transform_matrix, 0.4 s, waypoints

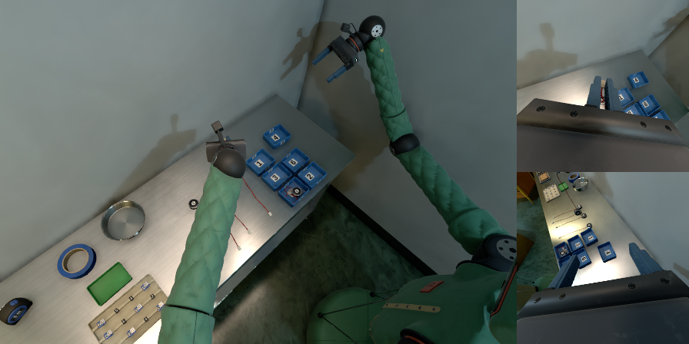R 911 -262 326, 18 79 -59, 98 -22 1, 90. L 878 204 298, 71 -41 -58, -50 -86 0, 9. Camera 413 497 1041, 36 -36 -86, -62 -78 6
right matrix: 0.124 0.976 0.180 0.911 0.577 -0.218 0.787 -0.262 0.807 0.006 -0.590 0.326; gripper: 0.090
left matrix: 0.499 -0.503 0.705 0.878 -0.289 -0.864 -0.412 0.204 0.817 0.002 -0.577 0.298; gripper: 0.009

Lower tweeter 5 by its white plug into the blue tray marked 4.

right matrix: 0.124 0.976 0.179 0.911 0.575 -0.218 0.788 -0.263 0.809 0.005 -0.588 0.325
left matrix: 0.498 -0.502 0.707 0.906 -0.289 -0.865 -0.411 0.056 0.818 0.001 -0.576 0.299; gripper: 0.000
